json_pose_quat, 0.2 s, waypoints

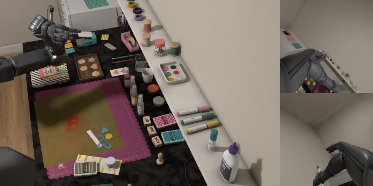R 202 -599 628, 32 -95 -8, -85 -32 41, 81, tips 13 -11 103, 20 89 104, 5 90 105, -9 33 59, -18 32 52. L 408 64 606, 0 -99 -11, -100 -1 9, 81, tips 13 10 103, 18 -89 104, 3 -89 105, -11 -90 102, -24 -88 86. Camera -700 -1384 1427, 63 36 -69, 48 -88 -1
{"right": {"position": [0.202, -0.599, 0.628], "rotation": [0.505, 0.673, -0.293, 0.455], "gripper": 0.081, "thumb": [0.013, -0.011, 0.103], "index": [0.020, 0.089, 0.104], "middle": [0.005, 0.090, 0.105], "ring": [-0.009, 0.033, 0.059], "little": [-0.018, 0.032, 0.052]}, "left": {"position": [0.408, 0.064, 0.606], "rotation": [0.491, 0.550, -0.504, 0.450], "gripper": 0.081, "thumb": [0.013, 0.010, 0.103], "index": [0.018, -0.089, 0.104], "middle": [0.003, -0.089, 0.105], "ring": [-0.011, -0.090, 0.102], "little": [-0.024, -0.088, 0.086]}}

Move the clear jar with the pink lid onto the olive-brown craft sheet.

{"right": {"position": [0.229, -0.607, 0.618], "thumb": [0.013, -0.010, 0.103], "ring": [-0.009, 0.033, 0.057], "little": [-0.018, 0.033, 0.051]}, "left": {"rotation": [0.491, 0.549, -0.505, 0.450]}}
